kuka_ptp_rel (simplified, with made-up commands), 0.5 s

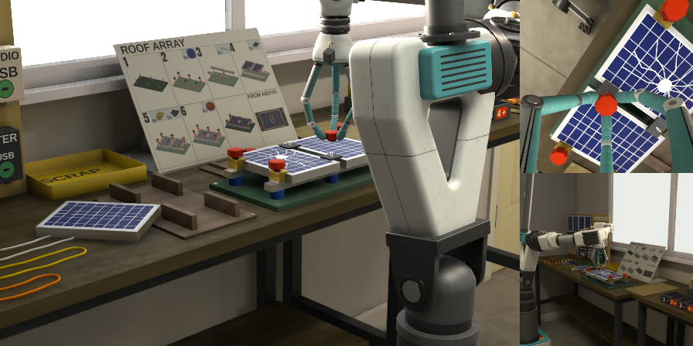R joints 114 66 -97 112 -81 95 -140, 464 -266 100, 0 0 -100, 99 11 0, 25, tips 0 -18 198, 15 11 199, -17 10 199. Torso joints 252. Base. Camera -681 981 525, 71 -65 -29, -68 -74 0

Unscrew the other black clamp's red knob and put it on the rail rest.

PTP_REL {A1 1.54, A2 -7.14, A3 -2.50, A4 -11.92, A5 0.74, A6 -0.85, A7 50.90}
GRIP(9.6)
SET_thumb({thumb_x 0.0, thumb_y 7.6, thumb_z -2.7})
SET_index({index_x -9.0, index_y -4.9, index_z -5.8})
SET_middle({middle_x 10.7, middle_y -5.0, middle_z -6.1})
SET_torso({t1 -1.9})
